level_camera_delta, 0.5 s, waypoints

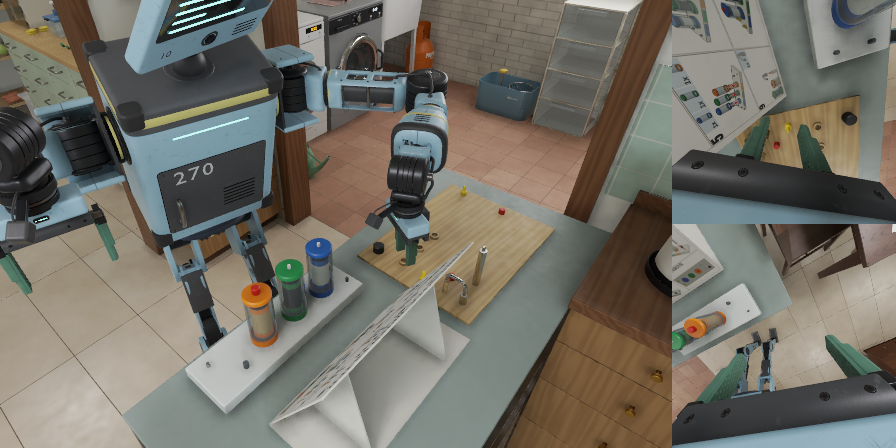R -409 467 486, 0 100 0, -83 0 -56, 110. L 140 680 737, 5 100 2, -32 0 95, 40. Base. Camera 1650, -1 63 78, 100 2 0

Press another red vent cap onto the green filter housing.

R500499500 L609538545499500504500 B500500500
